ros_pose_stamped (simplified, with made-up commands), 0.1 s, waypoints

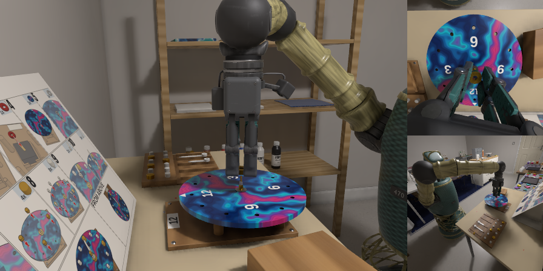R 710 137 108, 0 -1 -100, 38 92 0, 21. Camera 889 598 284, -23 -94 -25, -97 24 -2
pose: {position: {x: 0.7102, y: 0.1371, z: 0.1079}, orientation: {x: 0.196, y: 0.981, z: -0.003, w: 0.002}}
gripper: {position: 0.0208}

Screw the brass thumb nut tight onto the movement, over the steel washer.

pose: {position: {x: 0.7101, y: 0.1365, z: 0.1068}, orientation: {x: 0.197, y: 0.980, z: -0.003, w: 0.002}}
gripper: {position: 0.0176}
